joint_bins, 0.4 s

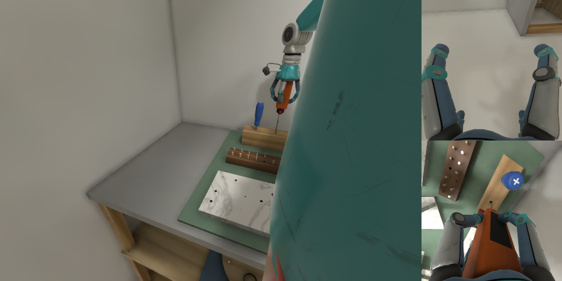R joints 48 113 -97 76 129 -54 55, 200 -758 225, 0 0 -100, -11 -99 0, 36, tips 0 -25 122, 24 0 122, 0 25 122, -26 0 122. L joints 36 59 -81 99 68 35 32, 462 173 182, 64 -77 -1, -53 -43 -74, 126, tips 0 86 115, 86 0 115, 0 -86 115, -86 0 115. Torso joints 619. Base. Head -59 30. Camera 122 -78 398, 45 -74 -50, -86 -51 0

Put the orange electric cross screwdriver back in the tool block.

126 125 126 125 134 129 123 44 128 128 128 128 128 128 128 128 128 128 128 128 128 128 128 128 128 128 128 255 128 128 128 128 128 128 128 128 128 128 128 128 128 128 128 128 128 128
